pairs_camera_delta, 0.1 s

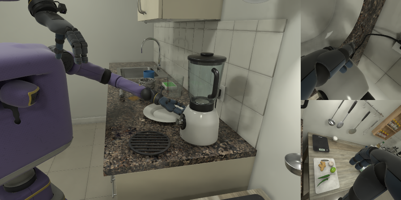R -219 -117 515, 0 93 37, 83 21 -52, 83, tips 17 -11 104, 26 92 107, 7 92 107. L 162 13 963, 72 -20 -66, -43 -88 -20, 0, tips 59 -81 68, 26 -78 102, 7 -78 102. Camera 482, 0 -93 -37

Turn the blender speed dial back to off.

R: position x=+0 y=+0 z=+0 | L: position x=+17 y=+5 z=-5 rotation rx=+7.9 ry=+3.6 rz=-3.4 index index_x=+0 index_y=+0 index_z=+0 middle middle_x=+0 middle_y=+0 middle_z=+0
